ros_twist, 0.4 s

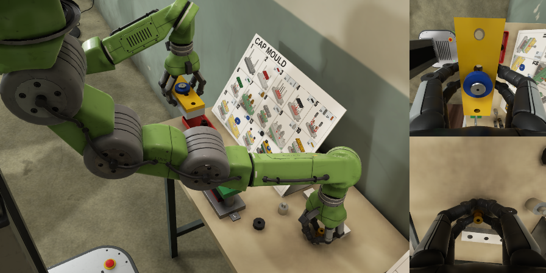R 590 -390 22, 0 0 -100, -14 99 0, 0, tips 18 -7 146, 18 6 146, -18 16 146, -18 -15 146. L 456 94 182, 0 0 -100, 100 -3 0, 49, tips 18 33 146, 18 -32 146, -18 -32 146, -18 33 146. Base. Camera 35 -767 920, 37 63 -68, 87 -48 2

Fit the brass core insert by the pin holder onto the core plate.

right_twist: {linear: {x: -0.004, y: 0.006, z: 0.055}, angular: {x: 0.02, y: 0.00, z: 0.05}}
right_gripper: {position: 0.000}
right_thumb: {thumb_x: 0.000, thumb_y: 0.000, thumb_z: 0.000}
right_index: {index_x: 0.000, index_y: 0.000, index_z: 0.000}
right_middle: {middle_x: 0.000, middle_y: 0.000, middle_z: 0.000}
right_ring: {ring_x: 0.000, ring_y: 0.000, ring_z: 0.000}
left_twist: {linear: {x: 0.000, y: 0.000, z: 0.000}, angular: {x: 0.00, y: 0.00, z: 0.00}}
left_gripper: {position: 0.034}
left_thumb: {thumb_x: 0.000, thumb_y: 0.000, thumb_z: 0.000}
left_index: {index_x: 0.000, index_y: 0.000, index_z: 0.000}
left_middle: {middle_x: 0.000, middle_y: 0.000, middle_z: 0.000}
left_ring: {ring_x: 0.000, ring_y: 0.000, ring_z: 0.000}
cmd_vel: {linear: {x: 0.000, y: 0.000}, angular: {z: 0.000}}
